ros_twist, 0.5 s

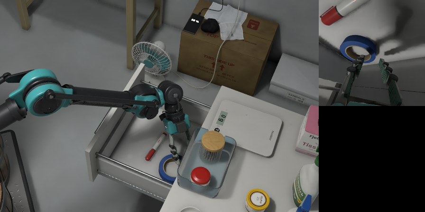R 274 813 50, 57 5 -82, -9 100 0, 46. Camera 1118 323 1659, -54 24 -80, 35 93 4

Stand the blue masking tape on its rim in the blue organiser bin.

twist: {linear: {x: 0.018, y: -0.001, z: -0.042}, angular: {x: 0.00, y: 0.00, z: 0.00}}
gripper: {position: 0.046}
